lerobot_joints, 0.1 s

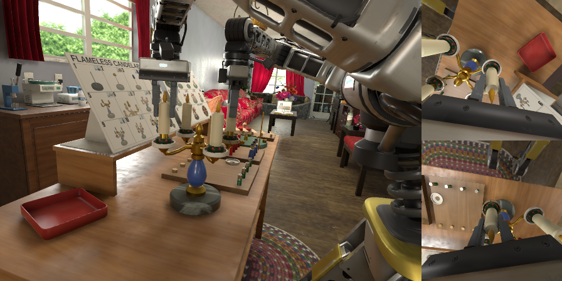R joints 109 32 -90 110 -71 94 -126, 372 -87 258, 0 0 -100, -42 91 0, 27. L joints 118 13 -113 74 -59 84 162, 499 53 258, 0 0 -100, 95 33 0, 27. Torso joints 382. Base. Camera 186 566 340, 34 -91 -24, -93 -36 7
{"right_j1.pos": 108.8, "right_j2.pos": 32.4, "right_j3.pos": -89.8, "right_j4.pos": 110.4, "right_j5.pos": -71.2, "right_j6.pos": 94.0, "right_j7.pos": -126.4, "right_grip.pos": 25, "left_j1.pos": 118.2, "left_j2.pos": 13.2, "left_j3.pos": -113.2, "left_j4.pos": 73.7, "left_j5.pos": -59.1, "left_j6.pos": 83.7, "left_j7.pos": 162.2, "left_grip.pos": 24, "t1.pos": 382.0, "forward.pos": 0.0, "left.pos": 0.0, "turn_left.pos": 0.0}

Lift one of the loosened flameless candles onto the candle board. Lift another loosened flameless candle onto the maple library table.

{"right_j1.pos": 109.1, "right_j2.pos": 32.4, "right_j3.pos": -89.5, "right_j4.pos": 110.2, "right_j5.pos": -70.8, "right_j6.pos": 94.3, "right_j7.pos": -126.3, "right_grip.pos": 0, "left_j1.pos": 118.5, "left_j2.pos": 13.1, "left_j3.pos": -113.0, "left_j4.pos": 73.5, "left_j5.pos": -59.0, "left_j6.pos": 84.2, "left_j7.pos": 161.9, "left_grip.pos": 0, "t1.pos": 382.1, "forward.pos": 0.1, "left.pos": 0.0, "turn_left.pos": 0.0}
